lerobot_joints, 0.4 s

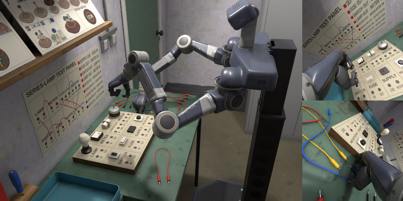R joints 17 94 -136 53 -9 46 82, 587 -77 3, 10 0 -100, -2 100 0, 10, tips 16 29 106, 18 64 108, 6 44 66, -10 41 58, -22 41 53. L joints 41 84 -51 89 57 -99 33, 569 227 283, 0 0 -100, -100 0 0, 10, tips 18 -30 106, 18 -65 107, 6 -43 75, -10 -40 66, -22 -39 60. Torso joints 575. Base. Camera 78 1194 874, 29 -82 -50, -95 -30 -5
{"right_j1.pos": 16.7, "right_j2.pos": 94.2, "right_j3.pos": -135.9, "right_j4.pos": 53.4, "right_j5.pos": -9.3, "right_j6.pos": 46.3, "right_j7.pos": 82.4, "right_grip.pos": 11, "right_thumb_x.pos": 15.8, "right_thumb_y.pos": 28.7, "right_thumb_z.pos": 106.5, "right_index_x.pos": 17.6, "right_index_y.pos": 63.6, "right_index_z.pos": 107.9, "right_middle_x.pos": 6.4, "right_middle_y.pos": 44.1, "right_middle_z.pos": 65.7, "right_ring_x.pos": -9.9, "right_ring_y.pos": 41.2, "right_ring_z.pos": 57.8, "right_little_x.pos": -21.8, "right_little_y.pos": 40.9, "right_little_z.pos": 52.8, "left_j1.pos": 40.6, "left_j2.pos": 84.1, "left_j3.pos": -50.8, "left_j4.pos": 88.8, "left_j5.pos": 56.7, "left_j6.pos": -99.0, "left_j7.pos": 32.7, "left_grip.pos": 10, "left_thumb_x.pos": 17.7, "left_thumb_y.pos": -29.5, "left_thumb_z.pos": 106.4, "left_index_x.pos": 17.8, "left_index_y.pos": -64.8, "left_index_z.pos": 107.3, "left_middle_x.pos": 6.3, "left_middle_y.pos": -43.4, "left_middle_z.pos": 74.6, "left_ring_x.pos": -9.9, "left_ring_y.pos": -40.3, "left_ring_z.pos": 66.4, "left_little_x.pos": -21.5, "left_little_y.pos": -39.2, "left_little_z.pos": 59.9, "t1.pos": 575.1, "forward.pos": 0.0, "left.pos": 0.0, "turn_left.pos": 0.0}

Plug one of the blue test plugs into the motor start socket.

{"right_j1.pos": 19.4, "right_j2.pos": 95.3, "right_j3.pos": -131.0, "right_j4.pos": 55.0, "right_j5.pos": -15.4, "right_j6.pos": 48.1, "right_j7.pos": 86.1, "right_grip.pos": 10, "right_thumb_x.pos": 17.4, "right_thumb_y.pos": 29.8, "right_thumb_z.pos": 106.5, "right_index_x.pos": 17.4, "right_index_y.pos": 64.4, "right_index_z.pos": 108.0, "right_middle_x.pos": 6.4, "right_middle_y.pos": 43.1, "right_middle_z.pos": 72.7, "right_ring_x.pos": -9.9, "right_ring_y.pos": 40.1, "right_ring_z.pos": 63.4, "right_little_x.pos": -20.7, "right_little_y.pos": 38.4, "right_little_z.pos": 57.6, "left_j1.pos": 40.5, "left_j2.pos": 84.1, "left_j3.pos": -50.8, "left_j4.pos": 88.8, "left_j5.pos": 56.8, "left_j6.pos": -99.1, "left_j7.pos": 32.7, "left_grip.pos": 11, "left_thumb_x.pos": 17.1, "left_thumb_y.pos": -28.7, "left_thumb_z.pos": 106.5, "left_index_x.pos": 17.7, "left_index_y.pos": -64.2, "left_index_z.pos": 107.5, "left_middle_x.pos": 6.2, "left_middle_y.pos": -43.2, "left_middle_z.pos": 74.3, "left_ring_x.pos": -10.0, "left_ring_y.pos": -40.2, "left_ring_z.pos": 65.9, "left_little_x.pos": -21.2, "left_little_y.pos": -39.3, "left_little_z.pos": 59.7, "t1.pos": 574.8, "forward.pos": -0.1, "left.pos": 0.0, "turn_left.pos": 0.0}
